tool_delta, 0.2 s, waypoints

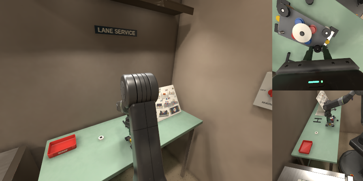R -27 546 607, 0 100 0, -46 0 -89, 33. Base. Camera 606, 0 35 94, 100 0 0

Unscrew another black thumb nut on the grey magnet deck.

R500500501500500556467 B500500500
